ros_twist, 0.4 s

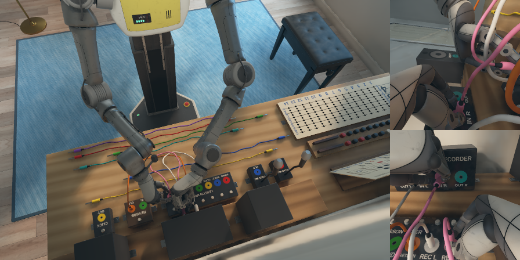R 716 -103 71, 11 59 -80, 98 -21 -2, 3, tips 16 37 134, 17 63 136, 7 49 68, -12 46 60. L 802 -66 155, 76 -15 -63, -3 96 -27, 4, tips 16 -35 134, 17 -62 136, 7 -48 68, -12 -46 60. Base. Camera 947 -97 1074, -44 16 -88, 28 96 4

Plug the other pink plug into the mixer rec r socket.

right_twist: {linear: {x: 0.000, y: 0.000, z: 0.000}, angular: {x: 0.00, y: 0.00, z: 0.00}}
right_gripper: {position: 0.007}
right_thumb: {thumb_x: -0.002, thumb_y: -0.011, thumb_z: 0.000}
right_index: {index_x: -0.001, index_y: 0.012, index_z: -0.001}
right_middle: {middle_x: 0.000, middle_y: -0.001, middle_z: 0.003}
right_ring: {ring_x: 0.000, ring_y: -0.001, ring_z: 0.003}
left_twist: {linear: {x: 0.001, y: 0.000, z: -0.001}, angular: {x: 0.00, y: 0.00, z: 0.00}}
left_gripper: {position: 0.008}
left_thumb: {thumb_x: -0.002, thumb_y: 0.011, thumb_z: 0.000}
left_index: {index_x: -0.001, index_y: -0.013, index_z: 0.001}
left_middle: {middle_x: 0.000, middle_y: 0.000, middle_z: 0.003}
left_ring: {ring_x: 0.000, ring_y: 0.000, ring_z: 0.000}
cmd_vel: {linear: {x: 0.000, y: 0.000}, angular: {z: 0.000}}
